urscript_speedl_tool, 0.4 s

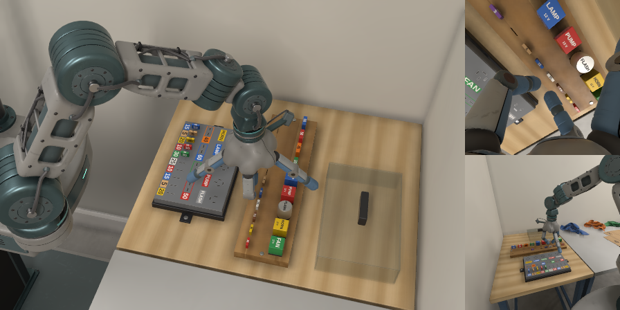R 47 957 755, 6 100 -1, -12 0 -99, 14, tips 0 -16 157, 124 0 138, 0 16 158, -125 0 138. Base. Camera 1833, 1 75 66, 100 -1 0

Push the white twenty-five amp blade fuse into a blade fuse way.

speedl(in_tool([0.024, 0.016, 0.062, -0.01, 0.00, 0.24]), a=5)
rq_move(233)
set_thumb([0.000, 0.000, 0.000])
set_index([0.000, 0.000, 0.000])
set_middle([0.000, 0.000, 0.000])
set_ring([0.000, 0.000, 0.000])
set_base([0.000, 0.000, 0.000])
